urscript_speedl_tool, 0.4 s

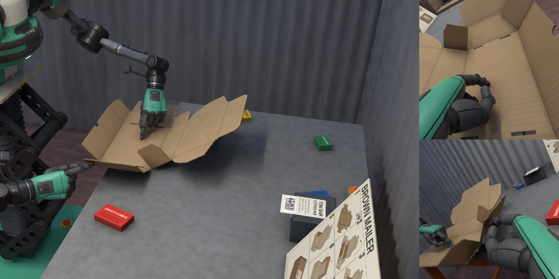R -351 894 1252, 27 29 92, 95 -22 -21, 0, tips 32 78 94, 28 109 121, 5 40 64, -10 37 59, -22 37 55. L -178 939 1571, -18 98 -4, -14 1 99, 0, tips 33 -78 94, 29 -110 121, 6 -40 64, -10 -38 59, -22 -38 54. Base. Camera 1727, 2 53 85, 100 -4 0

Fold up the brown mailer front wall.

speedl(in_tool([0.140, 0.052, 0.131, 0.52, -0.23, 0.05]), a=5) # right
rq_move(255) # right
set_thumb([0.000, 0.000, 0.000]) # right
set_index([0.003, 0.000, 0.001]) # right
set_middle([0.000, 0.000, 0.000]) # right
set_ring([0.000, 0.000, 0.000]) # right
set_little([0.000, 0.000, 0.000]) # right
speedl(in_tool([0.000, 0.000, 0.000, 0.00, 0.00, 0.00]), a=5) # left
rq_move(255) # left
set_thumb([0.000, 0.000, 0.000]) # left
set_index([0.000, 0.000, 0.000]) # left
set_middle([0.000, 0.000, 0.000]) # left
set_ring([0.000, 0.000, 0.000]) # left
set_little([0.000, 0.000, 0.000]) # left
set_base([0.000, 0.000, 0.000])
